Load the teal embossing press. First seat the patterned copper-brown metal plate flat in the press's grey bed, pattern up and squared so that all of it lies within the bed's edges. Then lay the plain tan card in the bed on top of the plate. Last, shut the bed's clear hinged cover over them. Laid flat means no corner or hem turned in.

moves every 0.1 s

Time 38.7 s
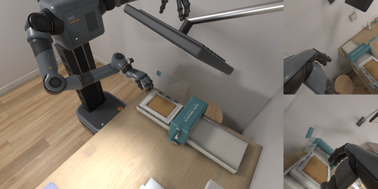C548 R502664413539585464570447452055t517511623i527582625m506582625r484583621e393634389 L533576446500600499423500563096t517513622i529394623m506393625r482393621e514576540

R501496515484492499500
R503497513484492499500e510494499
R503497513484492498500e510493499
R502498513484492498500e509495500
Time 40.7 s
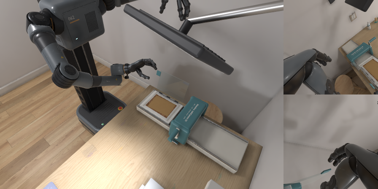C548 R511657436578510438558450565055t517511623i527582625m506582625r484583621e411620388 L533576446500600499423500563096t517513622i529394623m506393625r482393621e514576540

R518500488497499499500
R518501487e507493501
R517502487
R517502488
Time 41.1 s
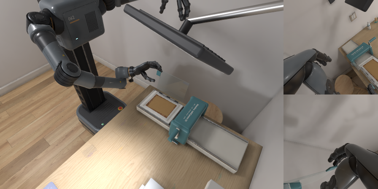C548 R519658431578508438557451566055t517511623i527582625m506582625r484583621e414618389 L533576446500600499423500563096t517513622i529394623m506393625r482393621e514576540

R517501487
R515501488
R508501493
hold
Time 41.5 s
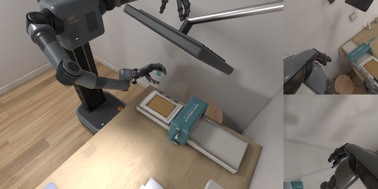C548 R524658427578509438557451566055t517511623i527582625m506582625r484583621e416617389 L533576446500600499423500563096t517513622i529394623m506393625r482393621e514576540

hold
R490498488503500499500
R482496477507500497500e484492483
R481494475511503496500
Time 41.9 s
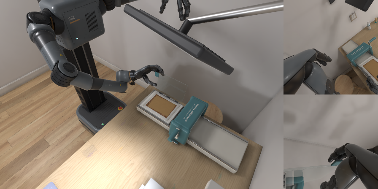C548 R519657421578511439556445562055t517511623i527582625m506583625r484583621e412616386 L533576446500600499423500563096t517513622i529394623m506393625r482393621e514576540

R485494479515506496500
R488494483517507496500
R488496484517506495500
R486500483516506495500
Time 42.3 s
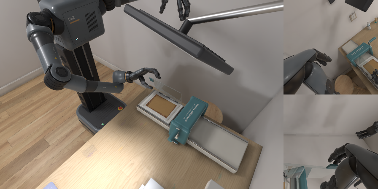C548 R513655413574522436556428541055t517511623i527582625m506583625r484583621e405618383 L533576446500600499423500563096t517513622i529394623m506393625r482393621e514576540

R484503483517506495500
R483507485517505495500e486508498
R482511488517505495500e487508499
R483513490517504495500
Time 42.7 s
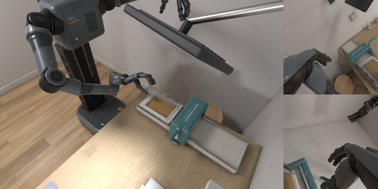C548 R506659407571533437553417516055t517510623i527582625m506583625r484583621e399621382 L533576446500600499423500563096t517513622i529394623m506393625r482393621e514576540

R485514492516504495500
R486515492516504496500
R488515492515503496500
R492514494513502496500
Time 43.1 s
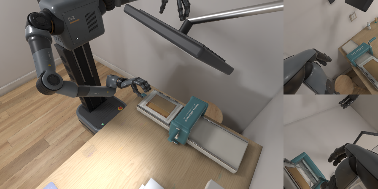C548 R500666404571542443548412494055t517510623i527582625m506583625r484583621e393626382 L533576446500600499423500563096t517513622i529394623m506393625r482393621e514576540

R495514495512502497500
R497513495511502497500t500501501
R497512495510502497500
R498511496509501498500e499503502
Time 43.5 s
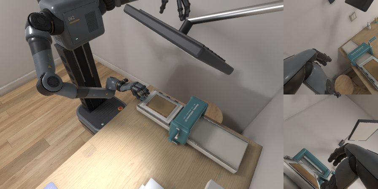C548 R499672402571548448543412479056t517510624i527582625m506583625r484583621e390630384 L533576446500600499423500563096t517513622i529394623m506393625r482393621e514576540

R499510497507501499500t500502500
R499508498504500499500
R499507499502500499500
R500505499
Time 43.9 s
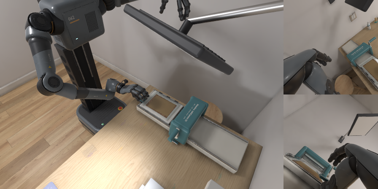C548 R498675401572549451542413474055t517511624i527582625m506583625r484583621e390631385 L533576446500600499423500563096t517513622i529394623m506393625r482393621e514576540

R500505500501500500500t500502499
R500506500
R501506499501500500500
Rt499500500
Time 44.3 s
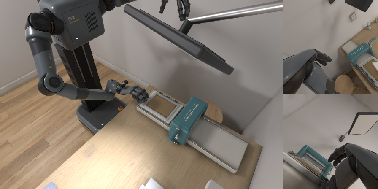C548 R499678401572550452542413472053t517512623i527582625m506583625r484583621e390632386 L533576446500600499423500563096t517513622i529394623m506393625r482393621e514576540

hold
Rt500499500
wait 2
R500500500
R495500504
R486499511
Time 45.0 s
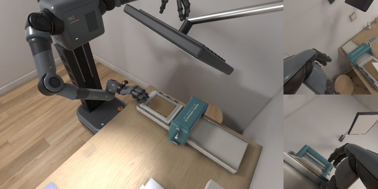C548 R498678402572550452542413472054t517511623i527582625m506583625r484583621e390632386 L533576446500600499423500563096t517513622i529394623m506393625r482393621e514576540

R476492517e488500496
R470480518e484494492
R469470515e481490489
R472465511e481487488
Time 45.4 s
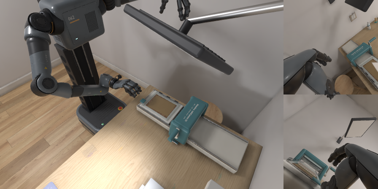C548 R486670409572550452542414472054t517511623i527582625m506583625r484583621e383630382 L533576446500600499423500563096t517513622i529394623m506393625r482393621e514576540

R477467508e484488489
R482472506e487490492
R488481504e492493495
R495491501
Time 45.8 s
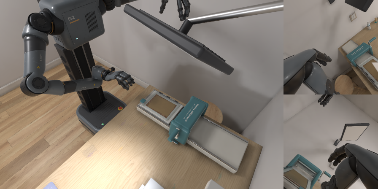C548 R478658412572550452542414472054t517511623i527582625m506583625r484583621e377625379 L533576446500600499423500563096t517513622i529394623m506393625r482393621e514576540

hold
hold
hold
hold
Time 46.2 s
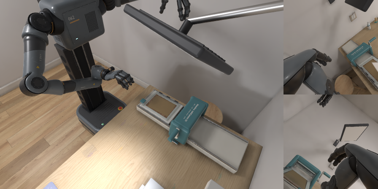C548 R478658412572550452542413472054t517511623i527582625m506583625r484583621e377625379 L533576446500600499423500563096t517513622i529394623m506393625r482393621e514576540

hold
hold
hold
hold
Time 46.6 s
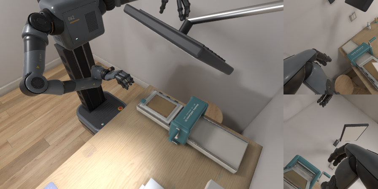C548 R478658412572550452542413472054t517511623i527582625m506583625r484583621e377625379 L533576446500600499423500563096t517513622i529394623m506393625r482393621e514576540

hold
hold
hold
hold
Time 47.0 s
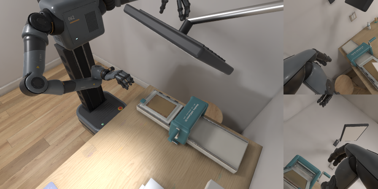C548 R478658412572550452542413472054t517511623i527582625m506583625r484583621e377625379 L533576446500600499423500563096t517513622i529394623m506393625r482393621e514576540

done
